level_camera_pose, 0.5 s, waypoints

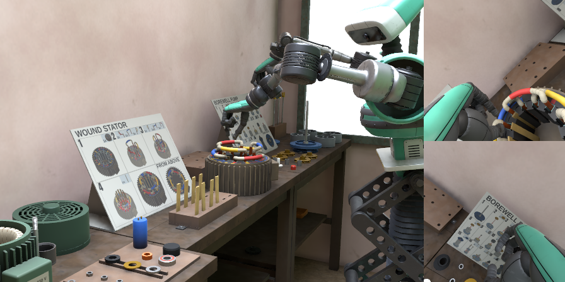R 224 186 2185, 11 99 -6, -88 13 46, 12, tips 18 28 107, 17 67 107, 7 43 74, -10 40 65, -22 39 59. L 71 304 1762, -22 97 3, 81 21 -55, 5, tips 15 -32 125, 15 -61 126, 6 -44 74, -10 -40 66, -21 -39 60. Base. Camera 1250, 0 18 98, 100 -1 0
R556547796511599494412513546012t500500500i500500500m500500500r500500500l500500500 L518576690478597503581521445005t500500500i500500500m500500500r500500500l500500500 B500500500

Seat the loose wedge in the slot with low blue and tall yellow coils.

R556546796511599494412512546012 L516579697477595480596526512005l501500500
